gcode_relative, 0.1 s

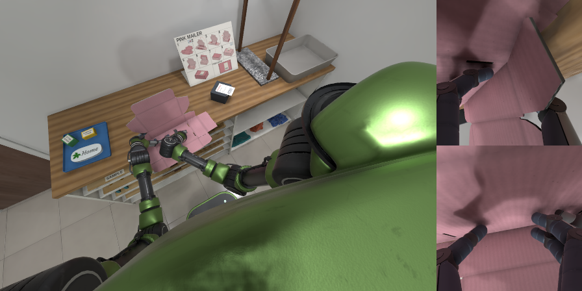R 596 -12 822, 69 11 -71, -5 99 10, 60, tips 0 -39 145, 12 38 147, -12 37 147. L 650 116 834, 60 -43 -68, 77 55 33, 46, tips 0 10 148, 12 -29 146, -12 -76 146. Base. Camera 81 -27 1594, 38 -21 -90, -48 -87 0

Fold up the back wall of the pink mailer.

T1 G91 G1 X-3.2 Y-0.1 Z9.8 A0.9 B-0.5 C0.0 S66.7
T2 G91 G1 X0.0 Y0.0 Z0.0 A0.0 B0.0 C0.0 S30.4
